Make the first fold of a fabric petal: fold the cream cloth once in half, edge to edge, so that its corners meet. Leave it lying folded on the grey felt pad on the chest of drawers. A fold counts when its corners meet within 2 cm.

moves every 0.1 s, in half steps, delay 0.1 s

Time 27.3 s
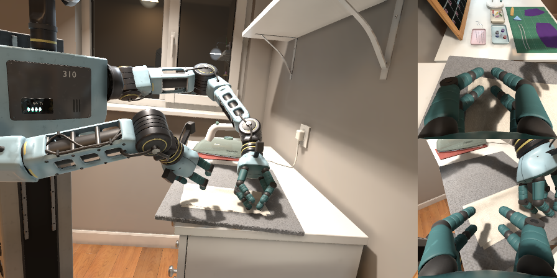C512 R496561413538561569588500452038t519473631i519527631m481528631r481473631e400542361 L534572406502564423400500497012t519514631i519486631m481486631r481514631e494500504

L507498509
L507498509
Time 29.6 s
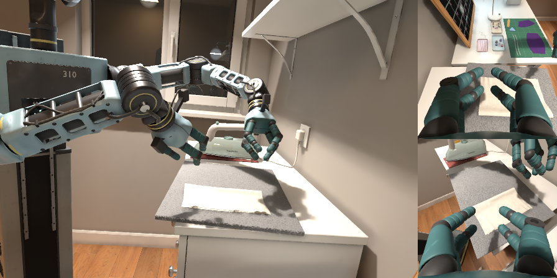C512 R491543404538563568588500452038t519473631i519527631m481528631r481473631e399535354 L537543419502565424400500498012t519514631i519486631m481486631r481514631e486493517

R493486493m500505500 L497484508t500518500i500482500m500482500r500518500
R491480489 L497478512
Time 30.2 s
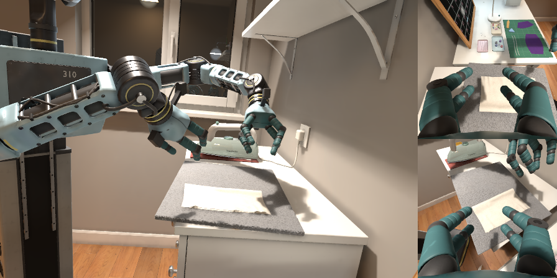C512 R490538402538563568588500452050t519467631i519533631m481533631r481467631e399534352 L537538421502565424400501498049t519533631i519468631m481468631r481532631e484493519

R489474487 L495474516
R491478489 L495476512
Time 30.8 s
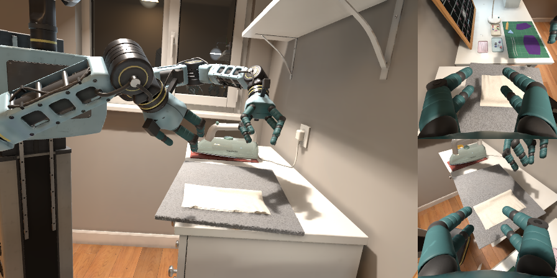C512 R488533399538563568588500452050t519467631i519533631m481533631r481467631e398531351 L537533425502565424400500498050t519533631i519467631m481467631r481533631e483495522

hold
hold
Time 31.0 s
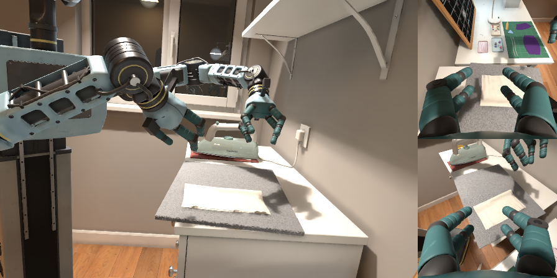C512 R488533399538563568588500452050t519467631i519533631m481533631r481467631e398531351 L537533425502565424400500498050t519533631i519467631m481467631r481533631e483495522

hold
hold
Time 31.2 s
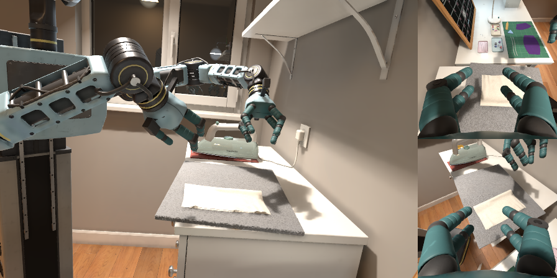C512 R488533399538563568588500452050t519467631i519533631m481533631r481467631e398531351 L537533425502565424400500498050t519533631i519467631m481467631r481533631e483495522

hold
hold
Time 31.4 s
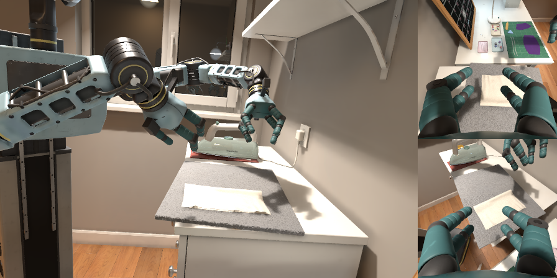C512 R488533399538563568588500452050t519467631i519533631m481533631r481467631e398531351 L537533425502565424400500498050t519533631i519467631m481467631r481533631e483495522

hold
hold
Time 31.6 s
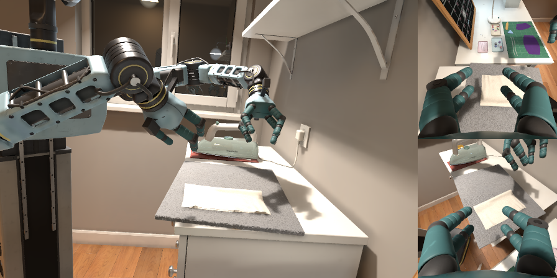C512 R488533399538563568588500452050t519467631i519533631m481533631r481467631e398531351 L537533425502565424400500498050t519533631i519467631m481467631r481533631e483495522

done
